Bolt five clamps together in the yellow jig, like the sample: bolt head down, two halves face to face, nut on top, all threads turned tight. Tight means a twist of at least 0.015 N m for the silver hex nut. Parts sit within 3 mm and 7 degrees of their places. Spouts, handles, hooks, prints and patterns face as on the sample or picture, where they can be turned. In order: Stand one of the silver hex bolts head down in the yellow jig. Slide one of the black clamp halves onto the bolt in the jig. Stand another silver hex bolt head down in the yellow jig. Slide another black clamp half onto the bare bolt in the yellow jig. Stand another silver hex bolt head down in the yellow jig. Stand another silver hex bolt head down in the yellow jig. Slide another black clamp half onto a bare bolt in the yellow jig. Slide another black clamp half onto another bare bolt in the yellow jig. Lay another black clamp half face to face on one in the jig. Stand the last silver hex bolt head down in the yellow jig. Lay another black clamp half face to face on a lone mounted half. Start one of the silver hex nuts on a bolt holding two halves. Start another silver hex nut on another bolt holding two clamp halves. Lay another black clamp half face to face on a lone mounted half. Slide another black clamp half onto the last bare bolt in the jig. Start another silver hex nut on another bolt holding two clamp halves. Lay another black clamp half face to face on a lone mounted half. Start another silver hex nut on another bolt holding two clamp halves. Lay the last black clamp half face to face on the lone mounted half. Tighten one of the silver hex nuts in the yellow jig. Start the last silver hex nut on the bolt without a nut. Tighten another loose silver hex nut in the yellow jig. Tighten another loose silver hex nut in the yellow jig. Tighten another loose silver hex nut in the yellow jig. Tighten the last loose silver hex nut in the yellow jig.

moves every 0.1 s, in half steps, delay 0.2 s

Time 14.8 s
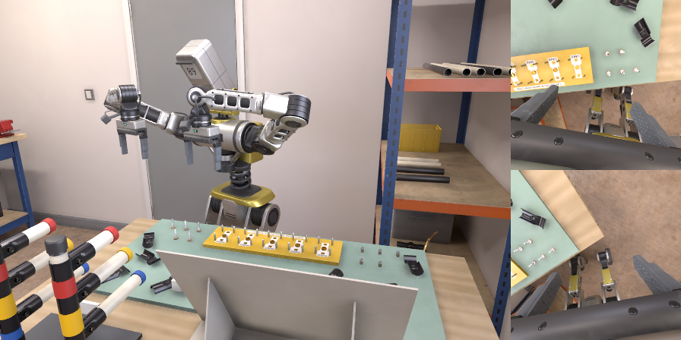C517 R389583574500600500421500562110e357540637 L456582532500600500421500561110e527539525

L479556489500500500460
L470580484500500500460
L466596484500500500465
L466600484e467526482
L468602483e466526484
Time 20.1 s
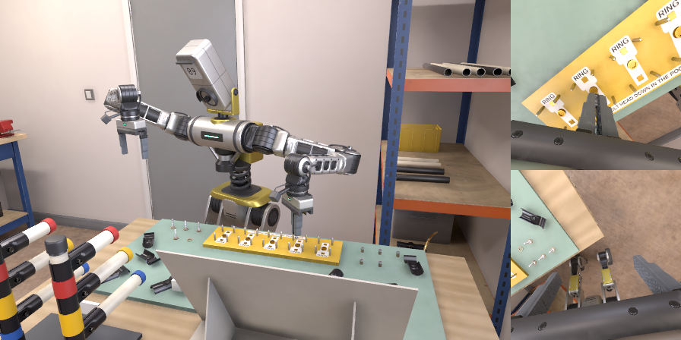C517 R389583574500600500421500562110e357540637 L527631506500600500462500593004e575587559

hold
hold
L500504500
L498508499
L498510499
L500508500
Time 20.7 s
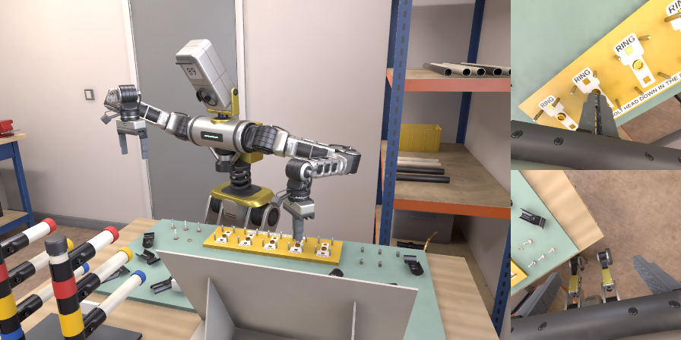C517 R389583574500600500421500562110e357540637 L528633506500600500462500593004e575587559

L500506500
L500508500
hold
hold
L500500500
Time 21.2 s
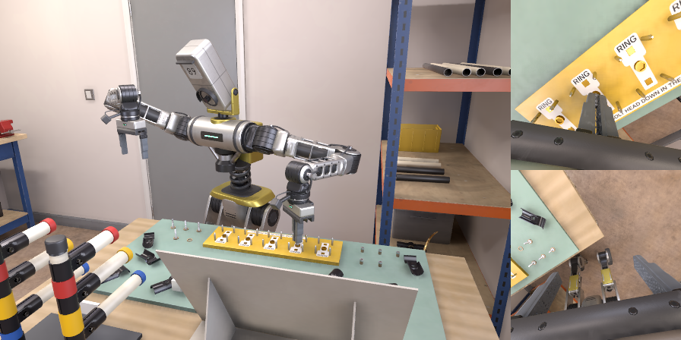C517 R389583574500600500421500562110e357540637 L528635506500600500462500593004e575587559

hold
hold
hold
L500500500500500500516
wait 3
L500496500
L500484500
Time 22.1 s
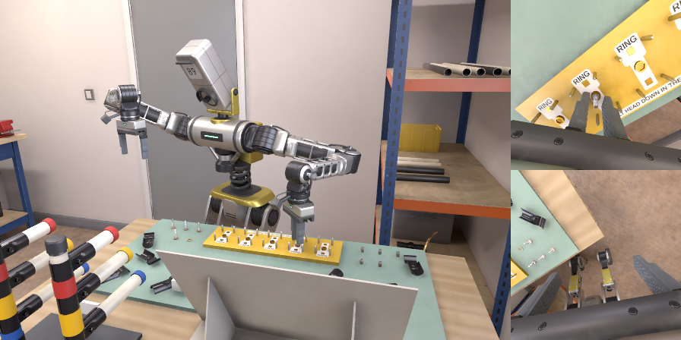C517 R389583574500600500421500562110e357540637 L528635506500600500462500593020e575587559

L500470500
L500456500
L500450500500500500530
L500456500
L500470500
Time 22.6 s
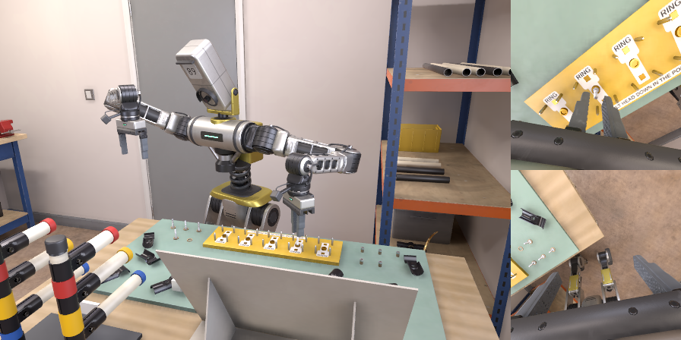C517 R389583574500600500421500562110e357540637 L528627506500600500462500593020e575586559

L500486500e501490498
hold
hold
hold
hold
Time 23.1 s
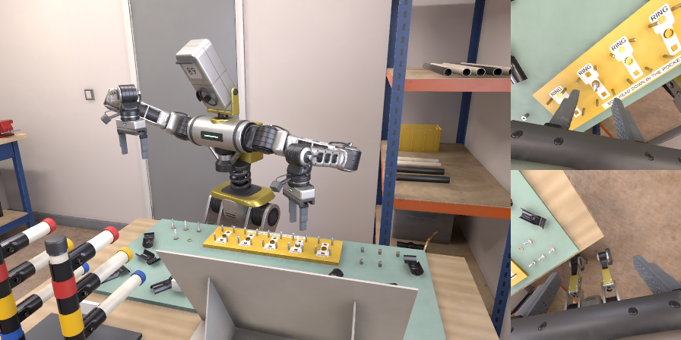C517 R389583574500600500421500562110e357540637 L528622506500600500462500593050e575585558

hold
B500500499
B500500494
B500500486
B500500477
L498500499 B500500469
R499500502 B500500462
B500500454
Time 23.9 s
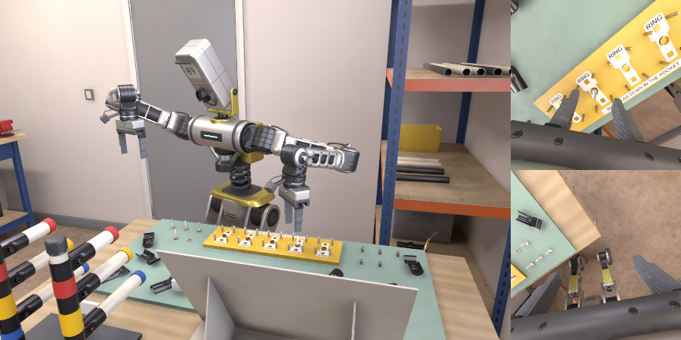C517 R387583577500600500424500565110e357540642 L523622504500600500466500594050e572585554

L497500501 B500500447
L497500501500502500500 B500500441
B500500436
B500500431
B500500427
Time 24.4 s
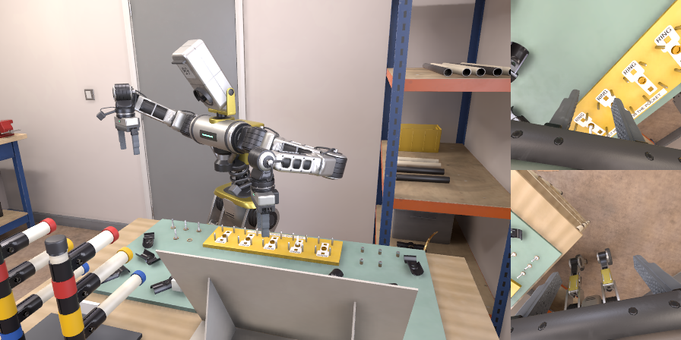C517 R378583594500600500437500577110e360540663 L498622497500600500484500599050e556584536

R499500502 B500500423
B500500420
B500500419
B500500418
B500500418
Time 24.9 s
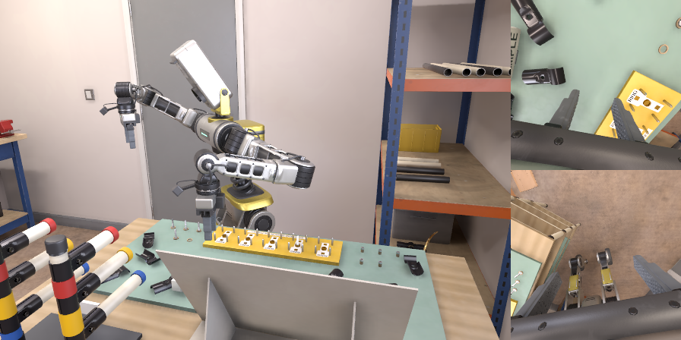C517 R371583622500600500461500592110e374540693 L459622495500600500513500599050e526584516

B500500419
B500500421
B500500423
B500500426
B500500431
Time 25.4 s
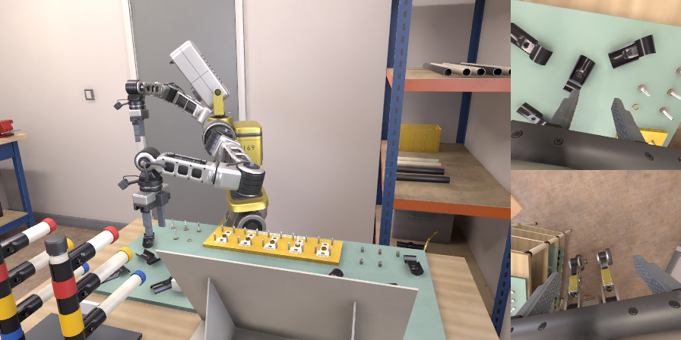C517 R373583653500600500491500600110e397540720 L418622505500600500542500591050e488584506

B500500436
B500500441
B500500447
B500500455
R499500497 B500500462
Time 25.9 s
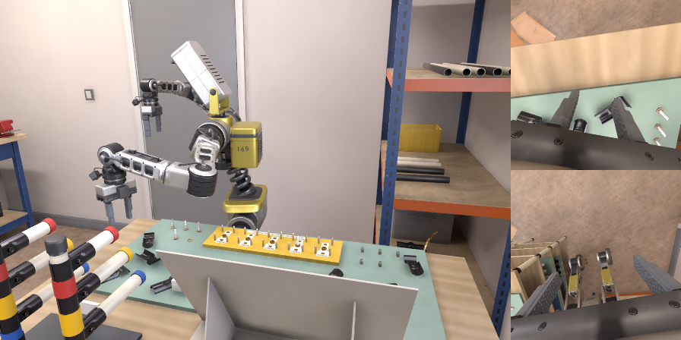C517 R382583677500600500517500599110e422540736 L387622523500600500564500577050e455584506

L501500498 B500500469
B500500477
L501500498 B500500486
L501500498500498500500
L501500498
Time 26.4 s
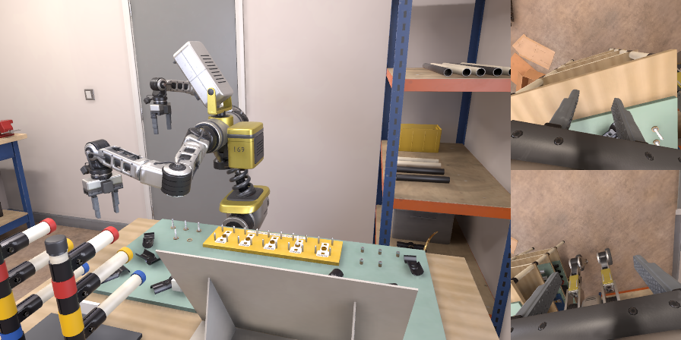C517 R389583689500600500530500595110e436540742 L373622536500600500574500567050e438584509

hold
hold
hold
B498500500
B490500499
B478500498
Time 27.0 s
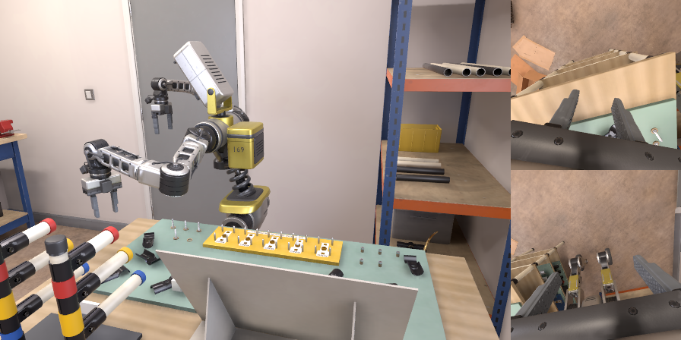C517 R389583690500600500531500595110e437540742 L373622536500600500574500567050e437584509

B466500497
B455500496
B447500495
B441500495
B437501495
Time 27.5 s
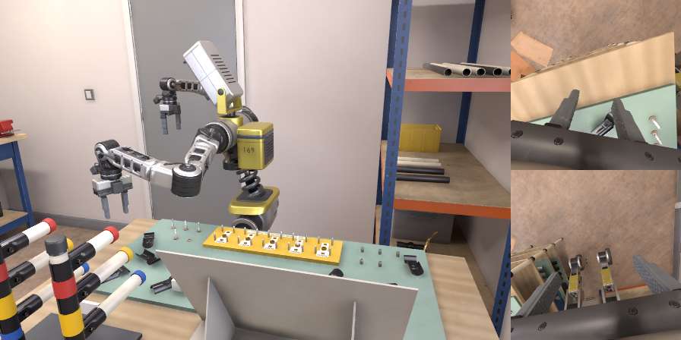C517 R402583686500600500532500595110e451540738 L385622533500600500574500567050e449584505

B436501494
B437500494
B440500495
B445500495
B453500496
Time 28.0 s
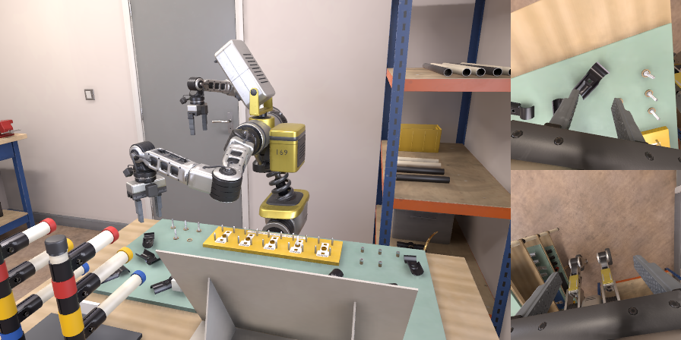C517 R436583677500600500534500594110e486540728 L415622524500600500576500565050e479584495

B463500497
B474500498
B485500498
B496500501
B501500506
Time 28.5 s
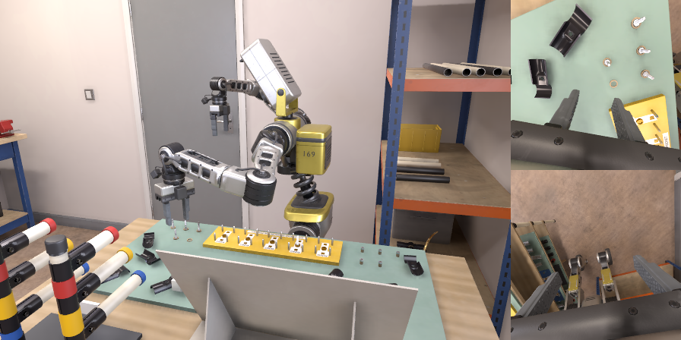C517 R459583670500600500535500594110e509540720 L436622517500600500577500564050e499584488

B501500514
B500500523
L504500497 B499500531
R498500499 B499500538
B500500545
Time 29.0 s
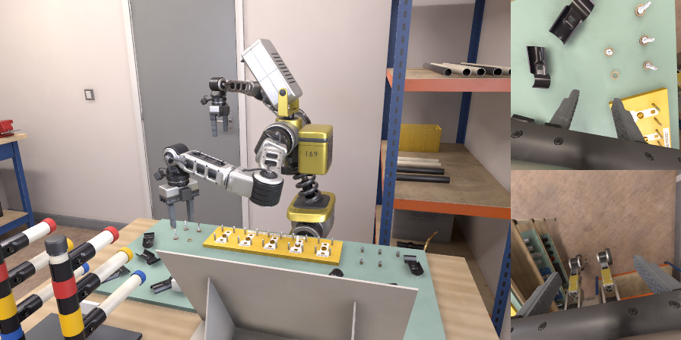C517 R458583667500600500531500595110e506540719 L440622513500600500574500567050e505584486

B500500552
B500500559
R501500498 L501500498 B500500564
B500500568
B500501572
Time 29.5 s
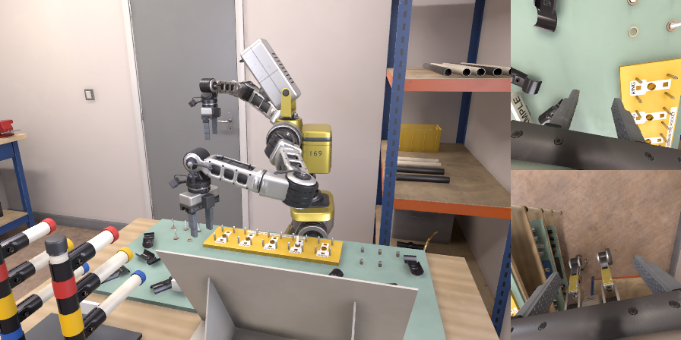C517 R448583651500600500514500599110e487540711 L459622497500600500561500579050e528585482

B500501576
B500500579
B500499581
R500500500 L502500501 B500500583
B500500583
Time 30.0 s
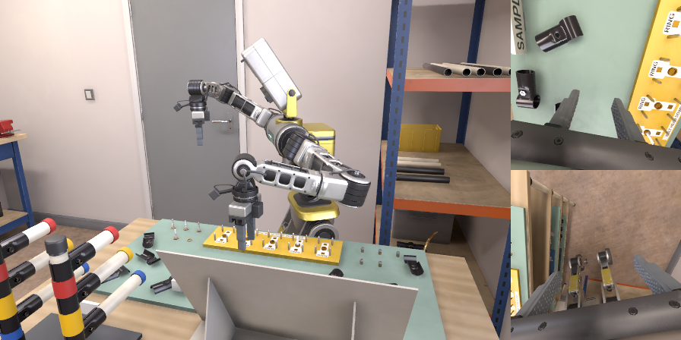C517 R440583623500600500486500599110e460540691 L494622478500600500537500593050e564585483

B500500582
B500500580
B500500578
B500500576
B500500572
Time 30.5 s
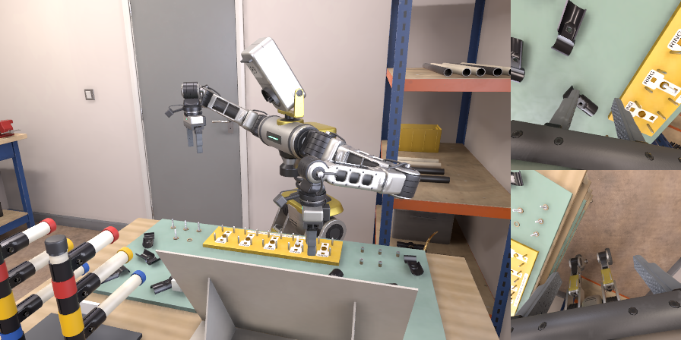C517 R441583592500600500456500590110e439540663 L536622470500600500506500600050e601585497

B500500567
B500500562
L498498499 B500500557
B500500551
R499500502 B500500544
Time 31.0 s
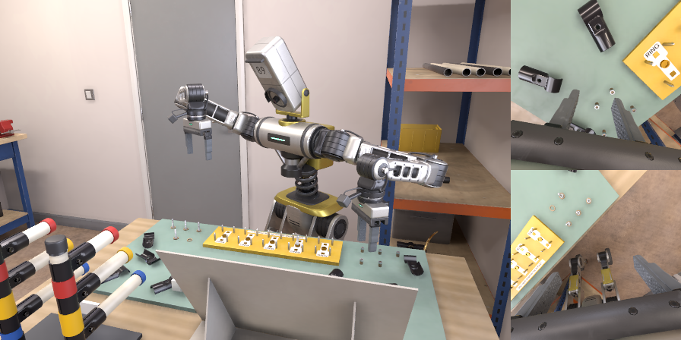C517 R449583566500600500434500575110e428540634 L573622474500600500479500598050e629585517

B500500536
B500500529
L497500501 B500500521
B500500513
R499500502 L498500499
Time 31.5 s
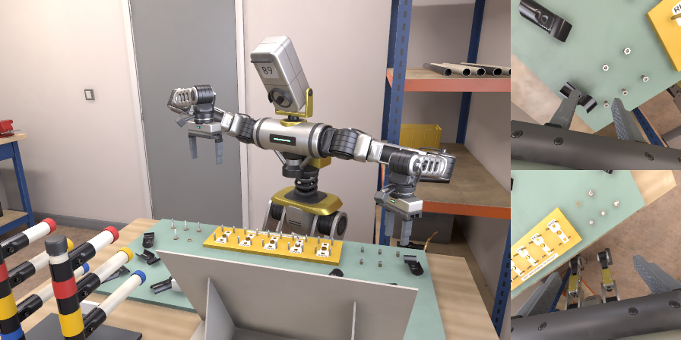C517 R456583552500600500423500563110e425540616 L593622481500600500464500593050e642585532

hold
hold
hold
hold
R489510499500500500460 L505504496500492500497
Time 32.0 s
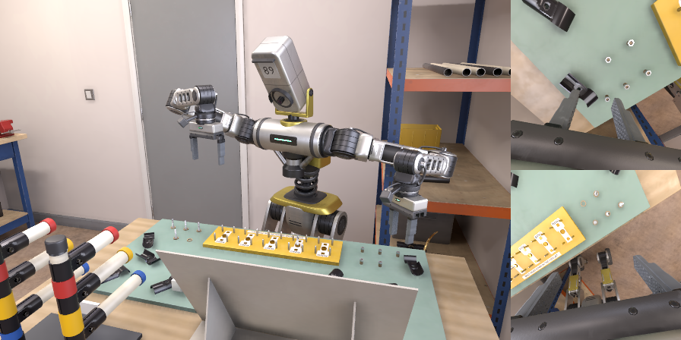C517 R458583550500600500421500562110e425540614 L596622482500600500462500593050e643584534

R476524498500500500460 L511510492500484500500
R457542499500500500460 L515514490500470500500
R444558499500500500460 L515514490500454500500
R433568498500500500465 L515514490500436500500
R431574497 L516514488500424500500e502508505
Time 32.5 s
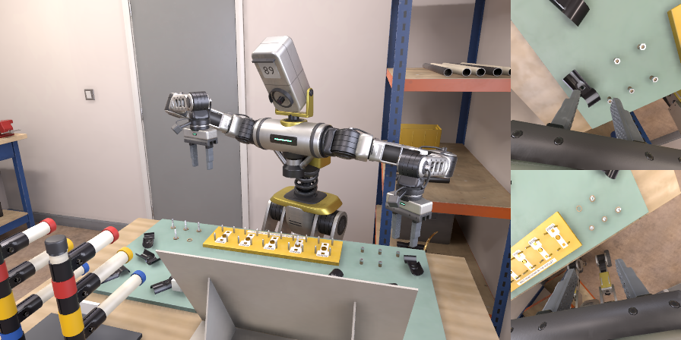C517 R451589550500600500421500562044e423544615 L598624480500600500447500585047e644584534

R435576499 L516514488500422500500e502510505
R437578498 L515516490500428500500e499508502
R440580497 L514518492500442500500e501502503
R446582498 L512518491500456500500e501502503
R455584498 L510518494500474500500e501500503
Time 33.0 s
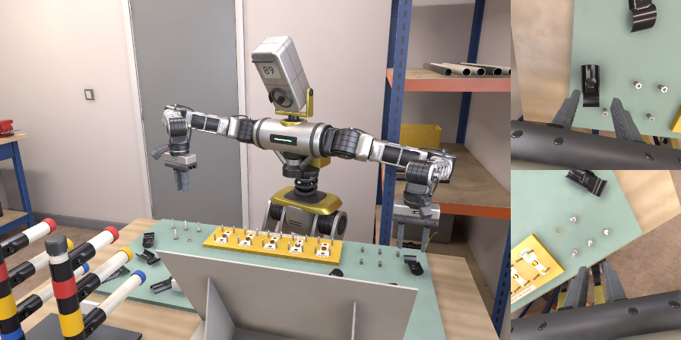C517 R433610550500600500421500562024e418555620 L602628477500600500406500534047e644586535

R464580499 L506516497500488500500
R479564500 L503510499
R491542500
R498518499
R501504498
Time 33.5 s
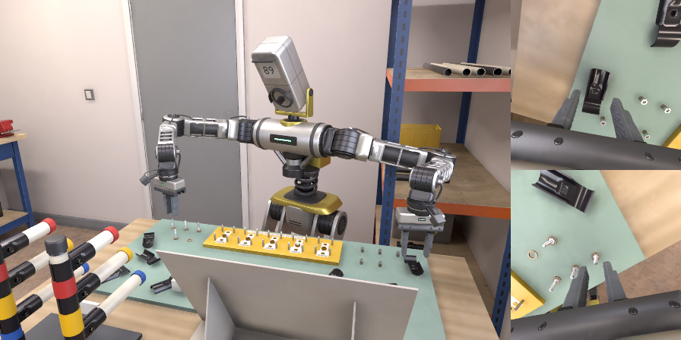C517 R424630549500600500421500562024e416564620 L604632476500600500401500517047e644586536

hold
hold
R500506500 L500510500
R502514501 L500520500
R502522501 L500526500
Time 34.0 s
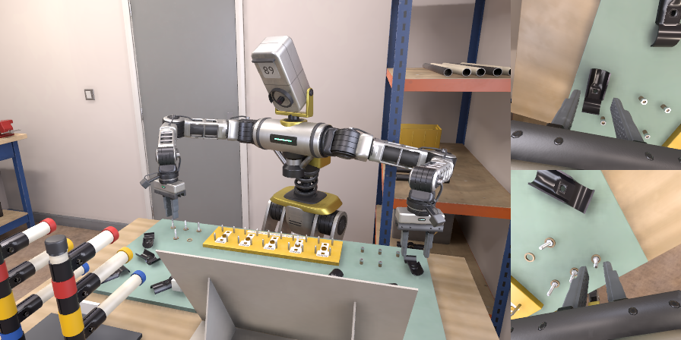C517 R424632549500600500421500562024e416566620 L604632476500600500401500517047e644585536

R500522500 L501528498
R500518500e500502500 L501526498
R500514500e501496498 L500520500
R500510500e500500500 L499514502
R500508500 L500510500
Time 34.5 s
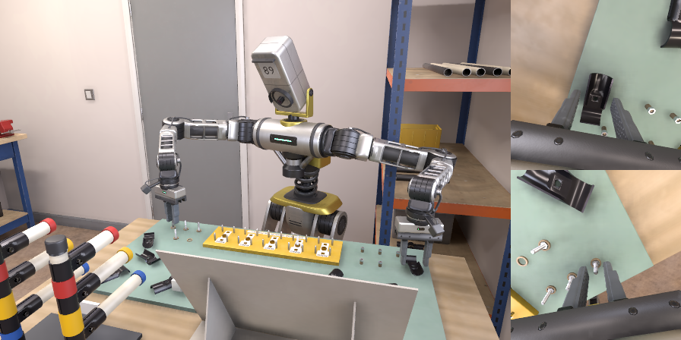C517 R424637549500600500421500562024e416567620 L604639476500600500401500517047e644585536

L500504500
hold
R500500500500500500476 L500500500500500500460
L500500500500500500460
L500500500500500500460
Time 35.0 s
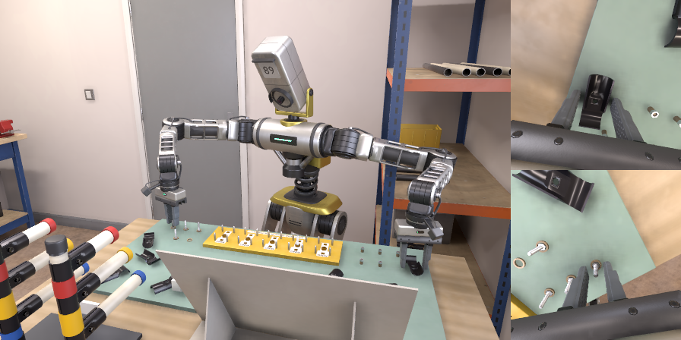C517 R424638549500600500421500562023e416568619 L604641476500600500401500517047e644585536

L500500500500500500490
L500500500500500500490
L500500500500500500490
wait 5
L500484500
L497468501500502500500
L483448507500516500500e499504497
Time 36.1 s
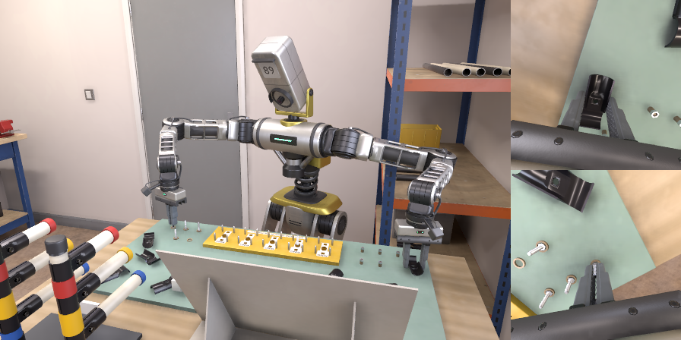C517 R424638549500600500421500562004e416568619 L604641476500600501401500517032e644585536

L466436511500536500500
L446446520500562500500
L429464530500584500500
L421478532500596500500e486486467
L418488533500600500500e481482460
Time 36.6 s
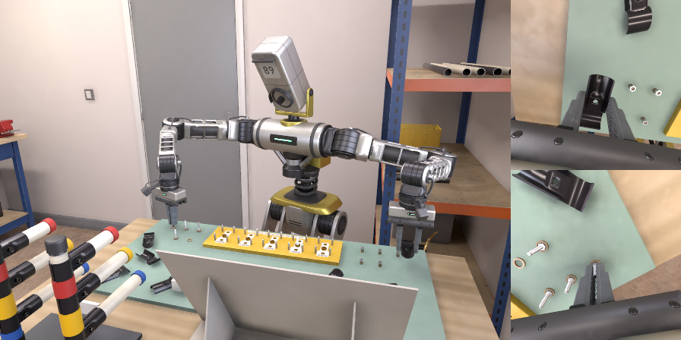C517 R424638549500600500421500562004e416568619 L597628479500600500410500543032e643584533

L417494532500600500500e476476455
L416498534500600500500e473474453
L416498534502602501500e468470451
L417500535502602501500
L417500532500600500500
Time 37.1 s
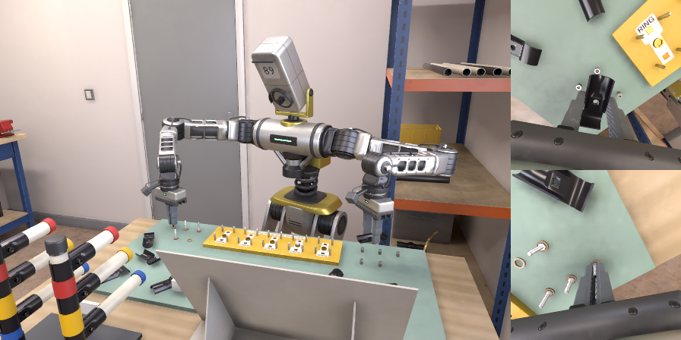C517 R424638549500600500421500562004e416568619 L575625488501600500480501598032e638578522

L417500532499600502500
L417500535501602503500
L417500535502602501500
L416500534500600500500
L417500532500600500500e416464454
